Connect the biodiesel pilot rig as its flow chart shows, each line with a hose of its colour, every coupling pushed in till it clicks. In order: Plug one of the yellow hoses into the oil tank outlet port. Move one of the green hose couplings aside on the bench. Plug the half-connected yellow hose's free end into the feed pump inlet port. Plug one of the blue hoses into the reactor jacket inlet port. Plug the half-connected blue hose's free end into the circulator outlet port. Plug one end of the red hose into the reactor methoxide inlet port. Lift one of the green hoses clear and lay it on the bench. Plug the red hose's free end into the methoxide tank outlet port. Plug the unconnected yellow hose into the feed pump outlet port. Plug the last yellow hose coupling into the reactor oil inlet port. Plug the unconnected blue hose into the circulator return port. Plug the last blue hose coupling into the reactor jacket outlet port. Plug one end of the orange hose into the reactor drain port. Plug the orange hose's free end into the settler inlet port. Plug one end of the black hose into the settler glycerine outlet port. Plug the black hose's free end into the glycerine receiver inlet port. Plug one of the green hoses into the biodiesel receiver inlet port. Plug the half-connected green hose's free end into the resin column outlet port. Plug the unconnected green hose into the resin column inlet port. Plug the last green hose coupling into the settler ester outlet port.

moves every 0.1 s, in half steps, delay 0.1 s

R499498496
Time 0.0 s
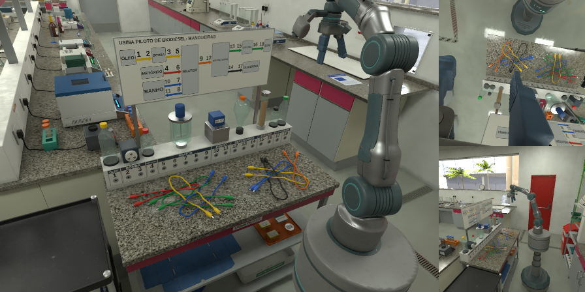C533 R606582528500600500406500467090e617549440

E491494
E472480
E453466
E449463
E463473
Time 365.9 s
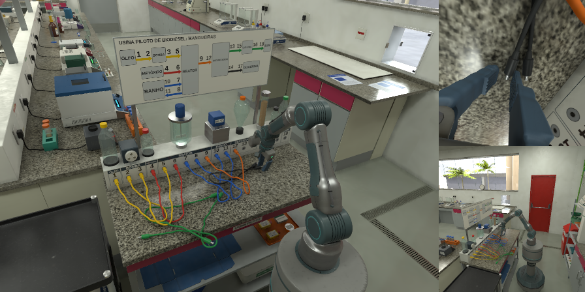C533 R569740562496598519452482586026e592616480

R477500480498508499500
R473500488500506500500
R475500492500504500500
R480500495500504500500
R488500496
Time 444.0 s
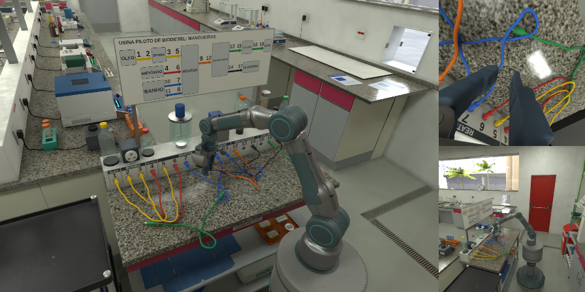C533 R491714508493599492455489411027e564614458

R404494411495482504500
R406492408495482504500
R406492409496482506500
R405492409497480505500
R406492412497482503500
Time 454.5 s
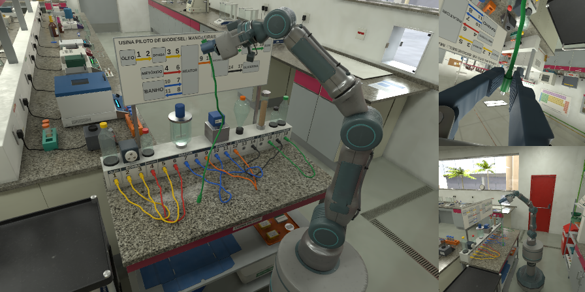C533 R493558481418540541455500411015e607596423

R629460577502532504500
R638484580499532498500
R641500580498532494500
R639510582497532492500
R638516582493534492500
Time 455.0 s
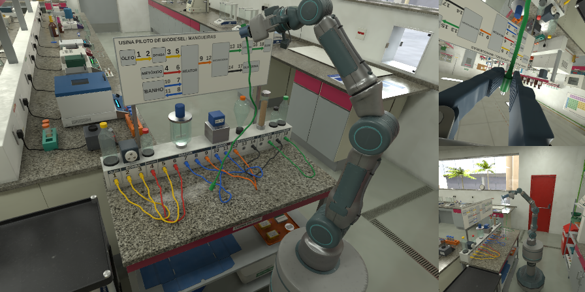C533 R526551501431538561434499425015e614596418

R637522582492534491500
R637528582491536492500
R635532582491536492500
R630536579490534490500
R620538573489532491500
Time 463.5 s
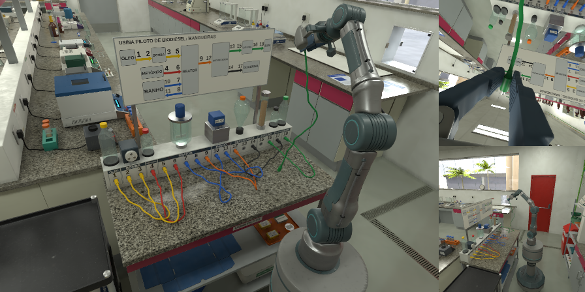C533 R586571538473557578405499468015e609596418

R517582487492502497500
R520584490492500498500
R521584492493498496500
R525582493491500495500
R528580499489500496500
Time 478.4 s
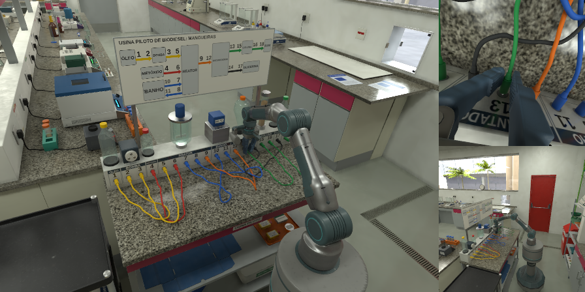C533 R548729580499600502410500455015e581632495

R492498516
R492498516
R497498505
R499496502
hold
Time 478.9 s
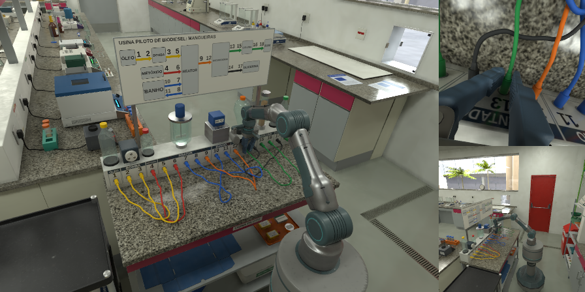C533 R548729581499600502410500456015e580634496

hold
R500496500502500501511
R499496497
hold
R497496496
hold
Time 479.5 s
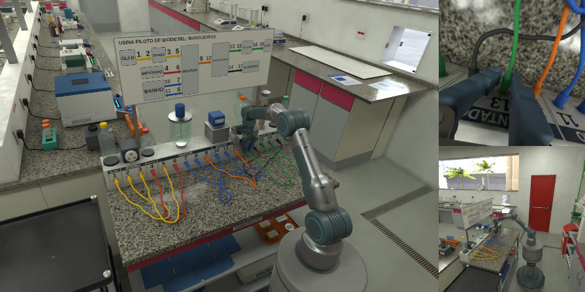C533 R548729581499600503410500456027e581633496

hold
hold
hold
hold
R503476490
R504454479500496500500
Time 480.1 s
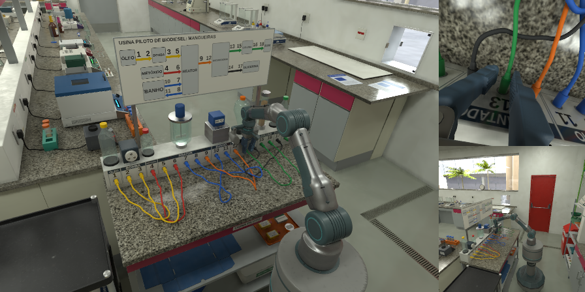C533 R547729581499600503410500456027e580633495

R501428462500486500500
R496418446500474500500
R486410426500458500500
R478410411498446499500
R473408402498438499500
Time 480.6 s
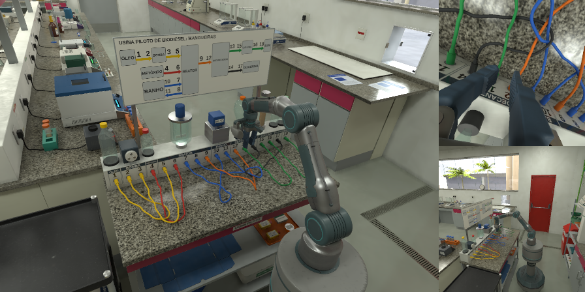C533 R546710568498600503423501436027e583621484

R474408402497436500500
R474406401497434500500
R474406400497434499500
R474406401497436499500
R475410403498436501500
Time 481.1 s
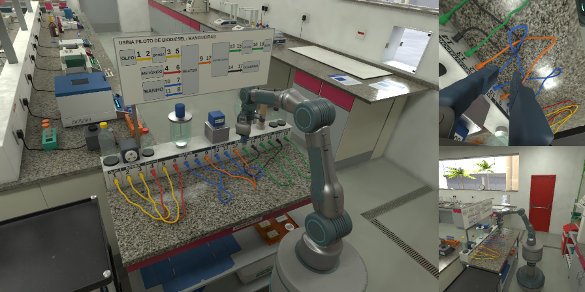C533 R539687542497600502470501405027e587607462

R476416409498440500500
R480424418498446500500
R483436432498456498500
R486448447498464500500
R490462460498474500500
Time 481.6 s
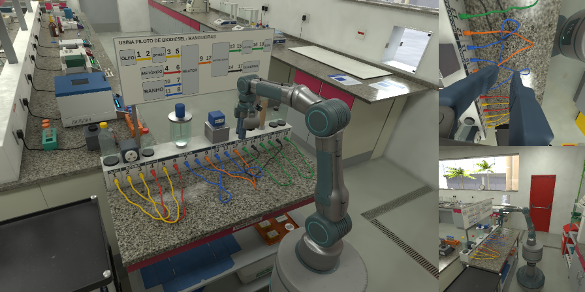C533 R533668522497600500517501402027e591601447

R494474472498482500500
R498486485
hold
hold
hold
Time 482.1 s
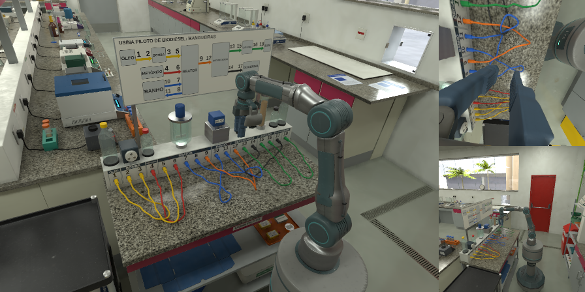C533 R532664517497600499528500404027e592600444

hold
hold
hold
hold
hold
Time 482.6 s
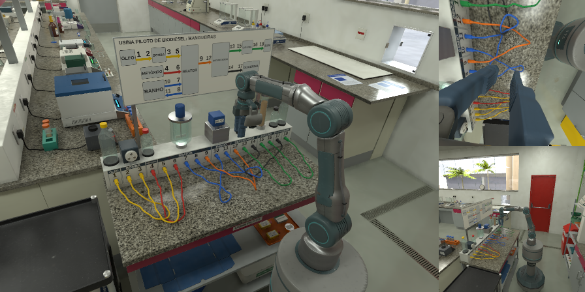C533 R532664517497600499528500404027e592600444

hold
hold
hold
hold
hold
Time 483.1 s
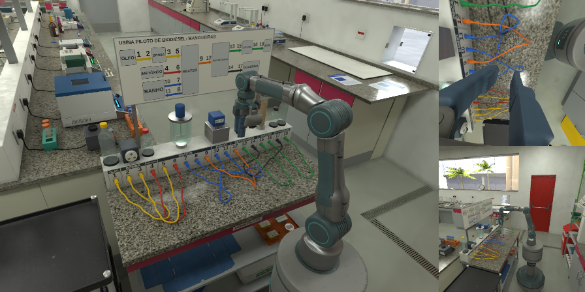C533 R532664517497600499528500404027e592600444

done
